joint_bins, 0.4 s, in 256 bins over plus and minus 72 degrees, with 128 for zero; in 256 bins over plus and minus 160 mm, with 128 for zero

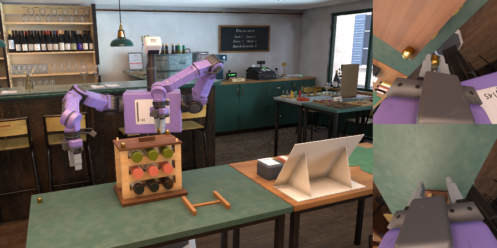R joints 116 30 43 57 100 92 -138, 641 -316 1007, 0 1 -100, -83 -57 0, 56. L joints 151 24 58 125 -19 -77 57, 326 47 1078, -1 0 -100, -61 -79 1, 21. Torso joints 760. Base. Camera 2091 110 1507, -97 4 -22, 5 100 -2

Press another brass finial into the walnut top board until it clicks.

124 144 124 131 127 118 122 151 124 131 121 107 131 111 120 0 128 128 128 128
